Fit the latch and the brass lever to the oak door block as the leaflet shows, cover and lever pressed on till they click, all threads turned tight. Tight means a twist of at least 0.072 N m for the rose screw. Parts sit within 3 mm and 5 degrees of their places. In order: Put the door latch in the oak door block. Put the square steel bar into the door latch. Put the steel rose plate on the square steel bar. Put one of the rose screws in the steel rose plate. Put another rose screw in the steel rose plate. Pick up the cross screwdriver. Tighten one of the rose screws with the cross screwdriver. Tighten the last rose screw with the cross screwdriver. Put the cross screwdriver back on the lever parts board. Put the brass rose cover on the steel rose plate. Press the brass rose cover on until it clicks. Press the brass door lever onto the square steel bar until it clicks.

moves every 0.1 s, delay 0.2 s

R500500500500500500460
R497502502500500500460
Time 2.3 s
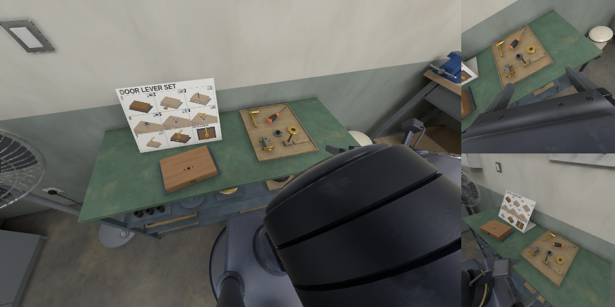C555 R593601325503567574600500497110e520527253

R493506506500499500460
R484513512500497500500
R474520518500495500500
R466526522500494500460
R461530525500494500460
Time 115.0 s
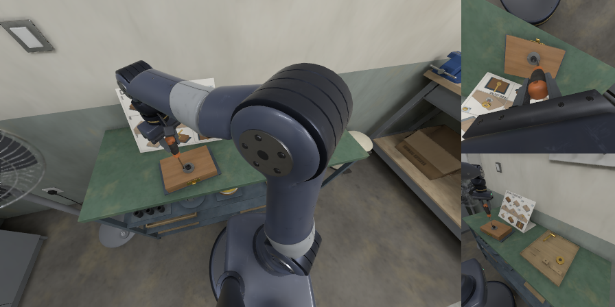C555 R451607332501600500438501421031e515530281

R500503498499529500500
R500503499499530501500
R501503499499529501500
R500503499499528501500
R500503499499522501500
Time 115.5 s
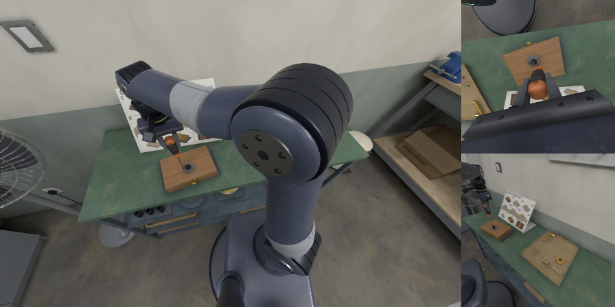C555 R451607331501600500406501465031e515530281

R500503499500514501500
R501499500500496500500
hold
hold
hold
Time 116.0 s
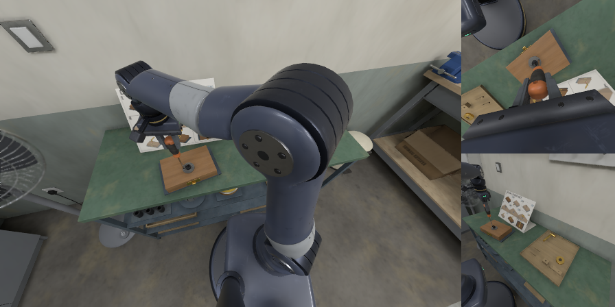C555 R451607331501600500400501491031e515530281

hold
R501493499
R501487499500498500500
R502485500500487501500
R503487500500474501500
R503489500500464500500
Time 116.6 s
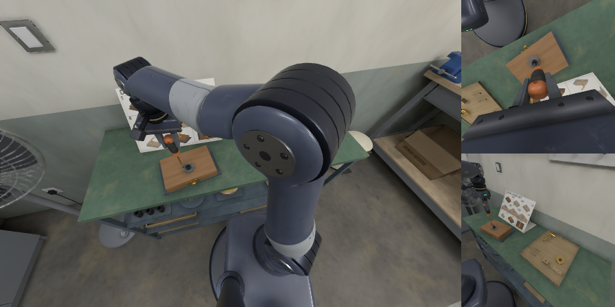C555 R451604331501600500401501487031e516530280

R503491501500459500500
R505492502500458500500
R508493503501458500500
R510495504501458500500
R511496504500458500500
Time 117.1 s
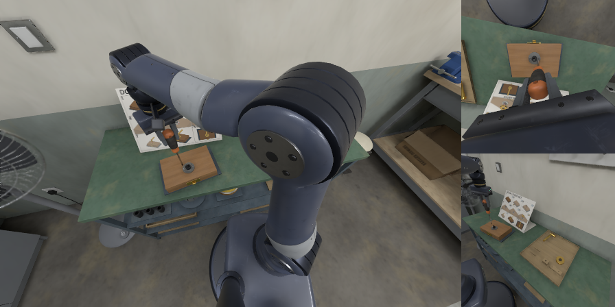C555 R452599332500600499430499429031e518529280

R511498504500457500500
R510499504500457500500
R509500504500457500500
R508502503501457500500
R506504502501457500500
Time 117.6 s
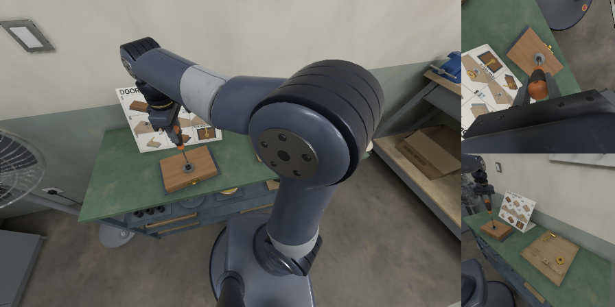C555 R457597334500600499503499400031e520528279

R504506501500458500500
R502509501500457500500
R501510500501461500500
R501506499501476500500
R501501499500491500500
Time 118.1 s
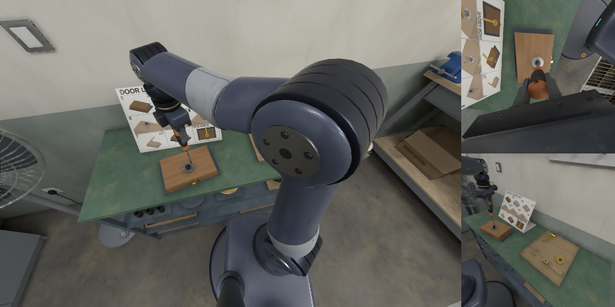C555 R460601335500600499575500434031e521528279

hold
R501499500
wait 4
R501500500
R501503500
R501505500
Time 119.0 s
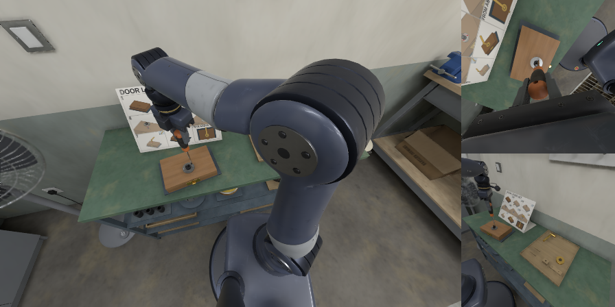C555 R459602335500600500588500452031e521528279

R501505500
R501504499
R501503499
R501503500
R501503500
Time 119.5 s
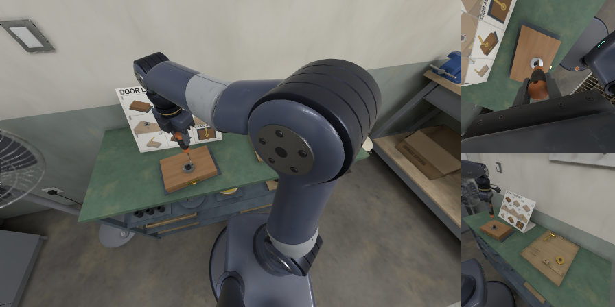C555 R459605335500600500588500452031e520529280

R501503499
R501499500
R501499500
hold
hold
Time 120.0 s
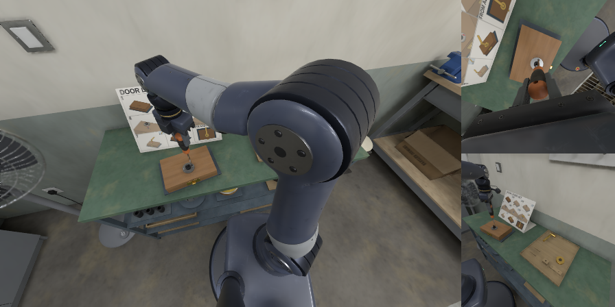C555 R459606336500600500588500452031e520529280

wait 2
R502501499
R502502499500504500500
R502503499500524500500
R502503500500545500500
R502503500499555500500
R502503500499558500500
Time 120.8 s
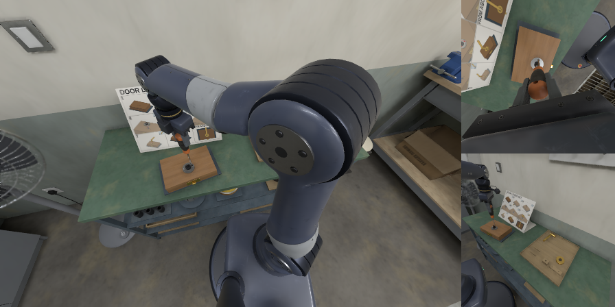C555 R459606335500600500579500439031e520528280

R501503499500558500500
R501503499500558500500
R501503499500558500500
R501502499500557500500
R501502499500557501500
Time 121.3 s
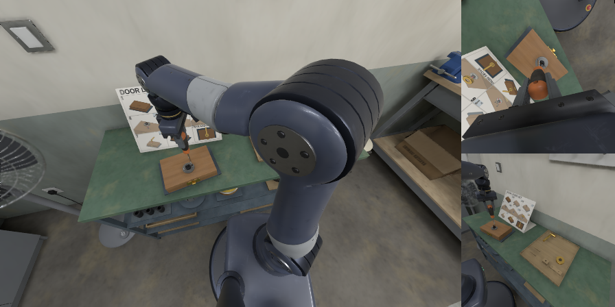C555 R460606335500600500485500401031e520528280

R501502499500557501500
R501502499500557501500
R501502499500558500500
R500502500499558501500
R500502500499557501500
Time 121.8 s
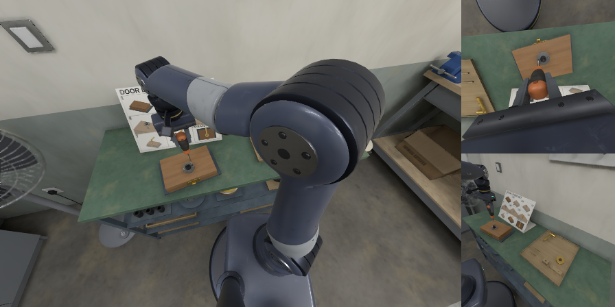C555 R460606335500600501406500466031e520528279

R500502500500558500500
R500502499500557500500
R500502500500558501500
R501502500500557501500
R500502500500557500500
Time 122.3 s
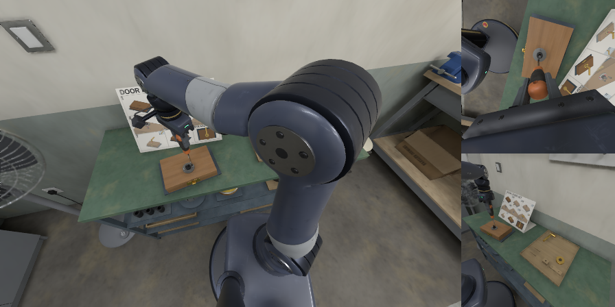C555 R459606335501600500426500568031e520528280

R500502500500558500500
R501502501500558500500
R501501501500554501500
R501497500500534500500
R501493500500507500500
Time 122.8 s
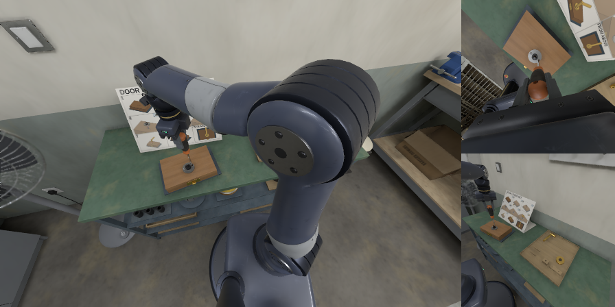C555 R459606335500600500525500597031e520529280

R501494500500478500500
R501497499500455500500
R501499499500446500500
R502499499500444500500
R503500499500444500500
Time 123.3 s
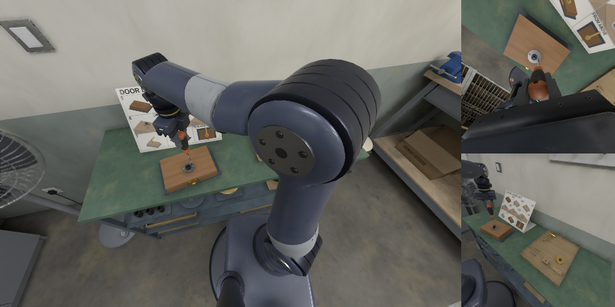C555 R459605335501600500519500598031e520528280

R502500499500444500500
R502499500500443501500
R502499500500443501500
R502499500500443500500
R502499500501443500500
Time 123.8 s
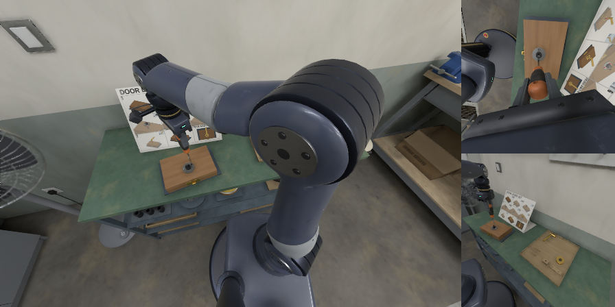C555 R459605335500600500423500564031e521528279

R501499500501443500500
R502499500500443500500
R501499500500443499500
R501499501500444500500
R501499500500443500500
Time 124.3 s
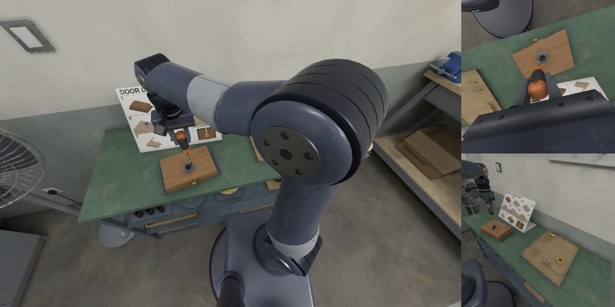C555 R460605335500600500407500462031e521528279

R502500500500443500500
R501500500501443500500
R500499501501443500500
R500499500500443500500
R501499500500443500500
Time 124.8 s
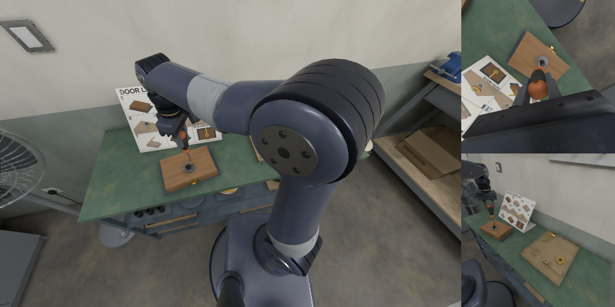C555 R460605335500600500490500401031e521528279

R501499500500443500500
R500499500501447500500
R500500499500468500500
R501500499500489500500
hold
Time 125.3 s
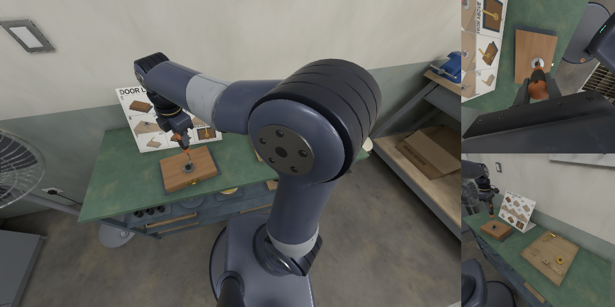C555 R459605336500600500582500442031e520529280

hold
R501503500
R501506500500504500500
R502505499500524500500
R502502499500545501500
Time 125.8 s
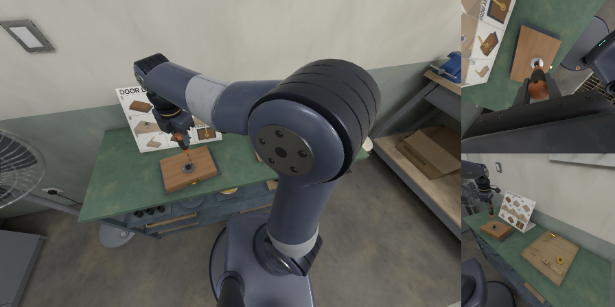C555 R459606336500600500587500451031e520529280

R502502499500555500500
R502502500499558500500
R502502499499558500500
R502502499500558500500
R501502499500557500500
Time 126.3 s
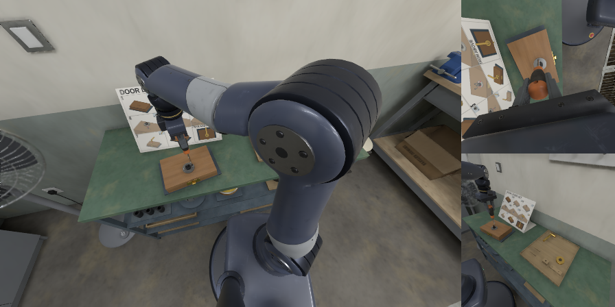C555 R459606335500600500527500404031e520528280

R501502499499557500500
R501502499500558501500
R501502499500558501500
R501502499500558501500
R500502499500558500500
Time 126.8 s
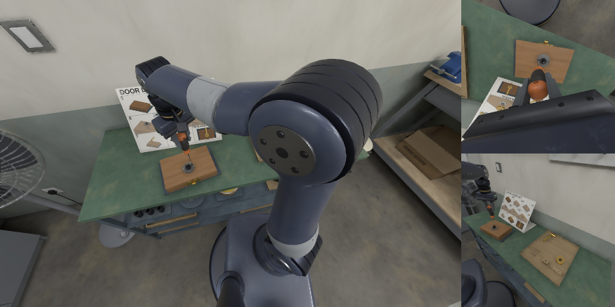C555 R460606335500600500428500431031e520528280

R500502499500557500500
R500502500500557501500
R501502500500557501500
R500502500500558501500
R500502500500558500500
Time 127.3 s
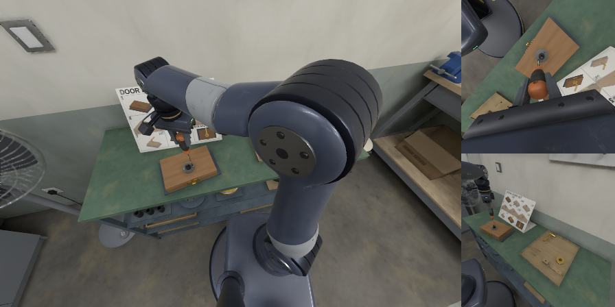C555 R459606335501600500405501531031e520528280

R500502500500558500500
R501502500500558500500
R501503500500558500500
R501503501500558500500
R501502501500553500500
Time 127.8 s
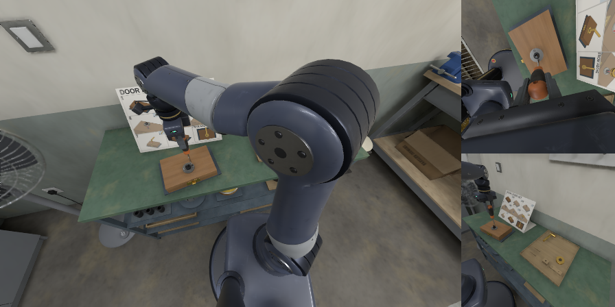C555 R459606335501600500483500599031e520529280

R501498500500534500500
R501494500500508500500
R501493499500478500500
R502496499500455500500
R502499499500446500500
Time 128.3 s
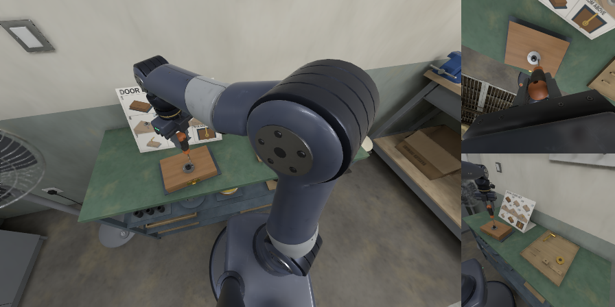C555 R459605335500600500551500586031e520529280

R502500499500444500500
R502499499500443500500
R502499499500444500500
R502499500500444500500
R502499500500443500500
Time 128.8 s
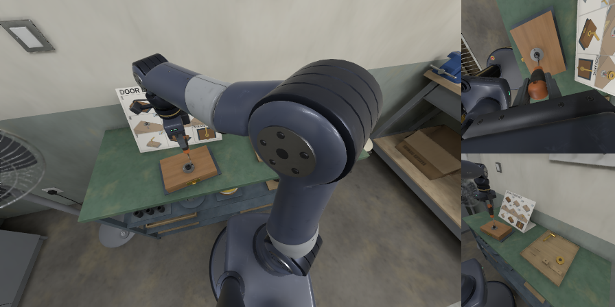C555 R459605335501600500457500590031e520528279

R502499500500443500500
R502500500500444500500
R502499500500443500500
R501499500500443500500
R501499501500443500500
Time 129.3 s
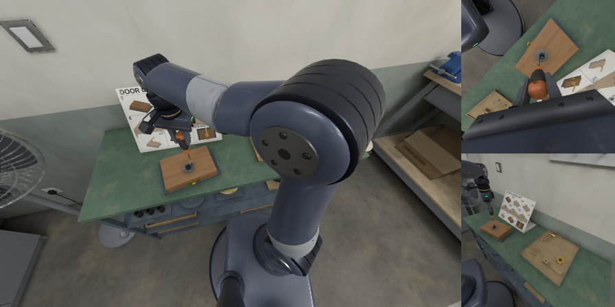C555 R460605335501600500400501506031e521528279

R501499501500443500500
R501499500500443500500
R501500500500444500500
R501500500500444500500
R501499500500443500500
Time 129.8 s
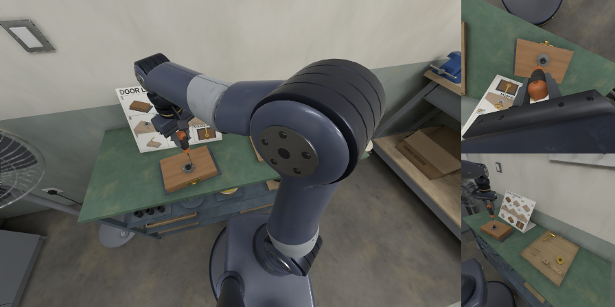C555 R460605335500600500448500414031e521528279

R501499500500443500500
R500499500500442500500
R500500500501443500500
R500500500501447500500
R501499500500467500500
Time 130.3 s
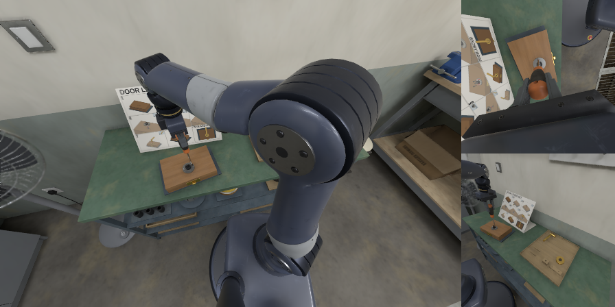C555 R459605335500600499551499414031e520529280

hold
hold
hold
R501503499
R501507499500503500500
